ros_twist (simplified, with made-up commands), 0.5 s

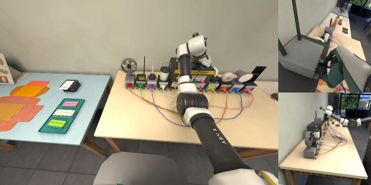R 690 -352 225, 38 0 -93, -2 -100 0, 0, tips 16 36 105, 19 57 108, 7 45 63, -10 43 56, -22 41 51. Base. Camera 94 3 583, 67 6 -74, 8 -100 -1

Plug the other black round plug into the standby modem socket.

twist: {linear: {x: 0.004, y: 0.001, z: 0.000}, angular: {x: 0.00, y: 0.00, z: 0.00}}
gripper: {position: 0.000}
thumb: {thumb_x: 0.000, thumb_y: 0.000, thumb_z: 0.000}
index: {index_x: 0.000, index_y: 0.000, index_z: 0.000}
middle: {middle_x: 0.000, middle_y: 0.000, middle_z: 0.000}
ring: {ring_x: 0.000, ring_y: 0.000, ring_z: 0.000}
little: {little_x: 0.000, little_y: 0.000, little_z: 0.000}
cmd_vel: {linear: {x: 0.000, y: 0.000}, angular: {z: 0.000}}
